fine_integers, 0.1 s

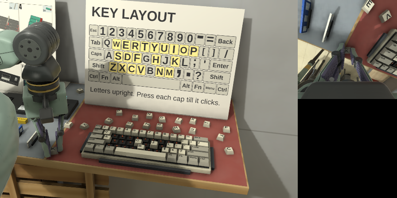R 471 -134 23, 0 0 -100, 24 -97 0, 14. Camera -89 -306 474, 86 -7 -50, -6 -100 4
47051,-13385,2302,31172,3805,-64,1426

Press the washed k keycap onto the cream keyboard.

47049,-13384,3702,31167,3803,-65,2
